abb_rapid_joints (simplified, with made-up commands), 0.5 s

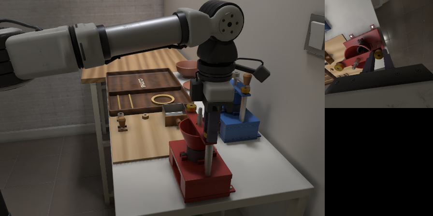R joints 41 99 -88 62 -83 96 14, 875 -111 1025, 0 0 -100, 12 -99 0, 24. Torso joints 664. Camera 810 -624 1328, -6 90 -44, 100 6 -1
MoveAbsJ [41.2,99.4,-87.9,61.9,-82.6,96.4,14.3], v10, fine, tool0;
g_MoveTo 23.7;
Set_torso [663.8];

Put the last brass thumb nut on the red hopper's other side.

MoveAbsJ [40.9,101.0,-90.5,61.8,-80.6,95.2,76.3], v30, fine, tool0;
g_MoveTo 0.0;
